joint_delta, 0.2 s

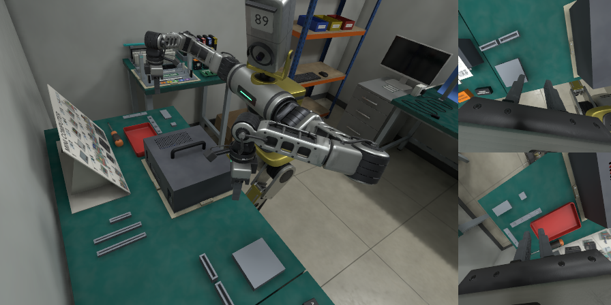R joints 106 78 -86 120 -77 105 -121, 341 -330 220, 0 0 -100, 25 97 0, 16. L joints 141 69 -126 124 107 -95 18, 341 306 221, 2 8 -100, -52 -85 -8, 40. Torso joints 372. Base. Camera 677 675 777, -47 -60 -64, -84 52 13

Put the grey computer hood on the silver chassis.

R500500500500499500499500 L504544498472505483539500 B500500500
